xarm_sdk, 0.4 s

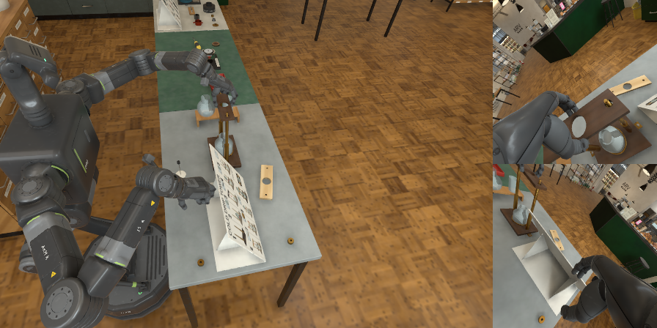R 423 -220 328, 0 1 -100, 91 42 0, 62, tips 15 8 124, 24 85 125, 6 85 125, -10 40 66, -22 39 59. L 573 272 321, 0 0 -100, -100 -4 0, 52, tips 16 -12 124, 23 -79 125, 5 -79 125, -10 -43 56, -22 -42 51. Base. Camera 449 -740 1101, 16 64 -76, 98 -17 6
right.set_servo_cartesian([423.3, -219.5, 327.8, 180.0, -0.3, 115.0])
right.set_gripper_position(549)
right.move_thumb(15.0, 8.3, 124.4)
right.move_index(24.2, 85.3, 125.0)
right.move_middle(6.1, 85.2, 125.0)
right.move_ring(-9.8, 40.4, 65.7)
right.move_little(-21.5, 39.5, 59.2)
left.set_servo_cartesian([572.7, 272.1, 320.6, -180.0, -0.1, -87.9])
left.set_gripper_position(458)
left.move_thumb(15.6, -12.2, 124.3)
left.move_index(23.0, -79.0, 125.5)
left.move_middle(5.4, -78.7, 125.4)
left.move_ring(-9.9, -43.1, 55.8)
left.move_little(-21.7, -41.8, 50.6)
base.move(0.0, 0.0, 0.0)

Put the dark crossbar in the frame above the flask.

right.set_servo_cartesian([423.0, -219.6, 327.9, 179.9, -0.3, 115.0])
right.set_gripper_position(550)
right.move_thumb(15.1, 8.3, 124.4)
right.move_index(24.2, 84.5, 125.4)
right.move_middle(6.1, 85.4, 125.0)
right.move_ring(-9.8, 40.2, 65.4)
right.move_little(-21.2, 39.3, 58.6)
left.set_servo_cartesian([572.6, 272.1, 306.0, -180.0, -0.1, -87.9])
left.set_gripper_position(329)
left.move_thumb(17.9, -49.1, 114.8)
left.move_index(21.7, -60.2, 122.2)
left.move_middle(5.3, -59.3, 119.9)
left.move_ring(-10.0, -43.3, 55.6)
left.move_little(-21.3, -41.8, 50.6)
base.move(0.1, 0.0, 0.0)
